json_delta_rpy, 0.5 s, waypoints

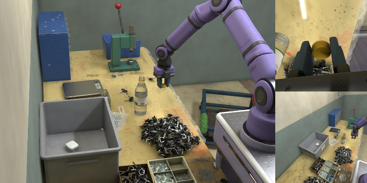R 451 -701 126, -1 1 -100, -99 -16 1, 30. Camera 1005 962 1060, -21 -85 -49, -97 23 3

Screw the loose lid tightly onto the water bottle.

{"arm": {"position": {"x": 23.6, "y": 11.2, "z": 117.5}, "rotation": {"roll": -0.1, "pitch": 0.1, "yaw": 6.4}, "grip": 0.22}}
